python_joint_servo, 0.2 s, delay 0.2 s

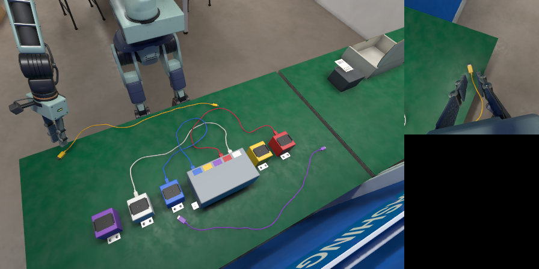R joints 70 48 23 104 117 -18 54, 391 -465 73, 21 -29 -93, -80 -60 1, 27. Torso joints 412. Base. Camera 941 -195 764, -44 26 -86, 44 90 5
arm.servo_j([1.221, 0.836, 0.410, 1.813, 2.049, -0.319, 0.942])
arm.gripper.move(0.027)
torso.move(0.412)
base.move(0.000, 0.000, 0.000)

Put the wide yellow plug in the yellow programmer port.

arm.servo_j([1.197, 0.967, 0.392, 1.689, 2.036, -0.318, 0.927])
